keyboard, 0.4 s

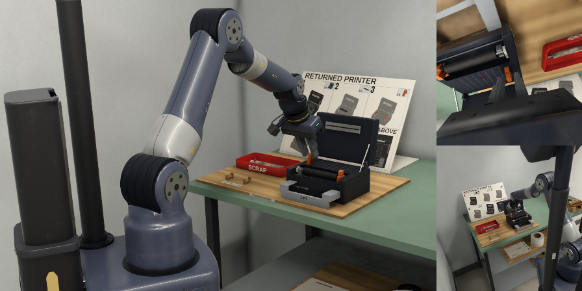R 233 496 1707, 29 90 32, -73 -1 69, 23. Base. Camera 608, -1 26 97, 100 5 0

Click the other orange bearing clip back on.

> x23
